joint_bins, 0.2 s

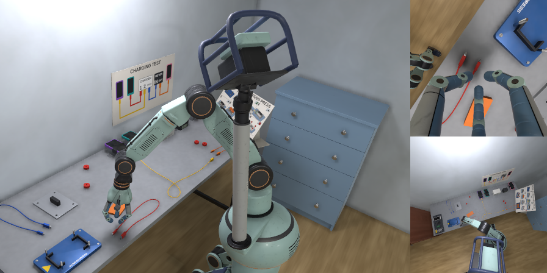R joints -45 28 105 -1 32 35, 331 389 68, 2 18 -98, 99 15 5, 24, tips 0 -20 146, 17 10 146, -17 10 147. Torso joints 229. Base. Camera -420 1078 1072, 43 -74 -51, -82 -56 11

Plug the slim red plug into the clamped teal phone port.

126 135 129 124 118 129 43 128 128 128 128 128 128 128 128 128 128 128 128 128
